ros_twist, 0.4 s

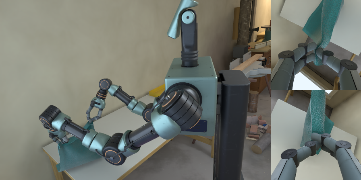R 626 -123 317, 38 36 -85, 92 -10 37, 0, tips 0 4 141, 12 -1 144, -12 16 145. L 690 90 317, 31 -42 -85, -93 5 -36, 0, tips 0 9 145, 12 -7 148, -12 -6 145. Base. Camera 32 798 876, 29 -89 -35, -96 -27 -10

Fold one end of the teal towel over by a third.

right_twist: {linear: {x: 0.084, y: 0.013, z: 0.142}, angular: {x: 0.01, y: -0.24, z: 0.02}}
right_gripper: {position: 0.000}
right_thumb: {thumb_x: 0.000, thumb_y: 0.000, thumb_z: 0.000}
right_index: {index_x: 0.000, index_y: 0.000, index_z: 0.000}
right_middle: {middle_x: 0.000, middle_y: 0.000, middle_z: 0.000}
left_twist: {linear: {x: 0.039, y: 0.020, z: 0.148}, angular: {x: -0.01, y: -0.23, z: 0.13}}
left_gripper: {position: 0.000}
left_thumb: {thumb_x: 0.000, thumb_y: 0.000, thumb_z: 0.000}
left_index: {index_x: 0.000, index_y: 0.000, index_z: 0.000}
left_middle: {middle_x: 0.000, middle_y: 0.000, middle_z: 0.000}
cmd_vel: {linear: {x: 0.000, y: 0.000}, angular: {z: 0.000}}
